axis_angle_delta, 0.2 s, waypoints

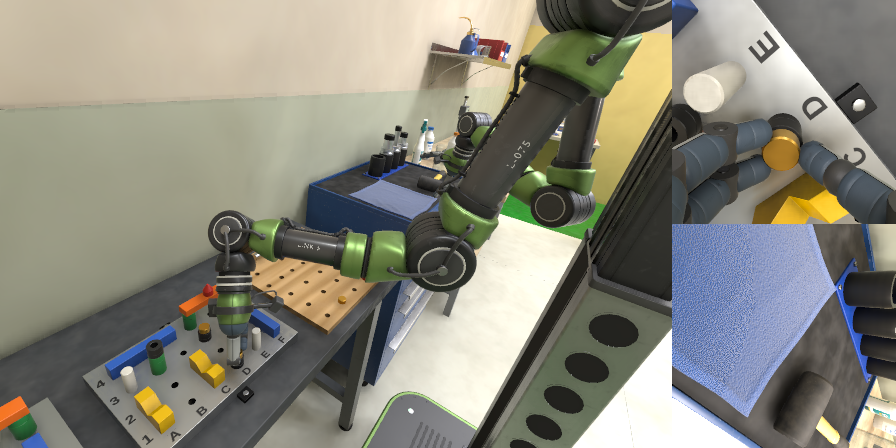R 382 -395 1094, 65 -37 -67, 58 -33 74, 126, tips 0 -75 146, 12 74 147, -12 74 147. L 431 449 913, 3 -2 -100, -70 71 -4, 15, tips 0 17 145, 12 -15 146, -12 -14 147. Base. Camera 80 728 1439, 45 -76 -47, -82 -56 11

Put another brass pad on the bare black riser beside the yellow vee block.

right position: 0.0 0.0 0.0; thumb: 0.0 0.0 0.0; index: 0.0 0.0 0.0; middle: 0.0 0.0 0.0
left position: 0.0 0.0 0.6; gripper: 1.9; thumb: 0.0 0.3 0.0; index: 0.0 -0.3 0.0; middle: 0.0 -0.3 0.0
base: 0.0 0.0 0.0
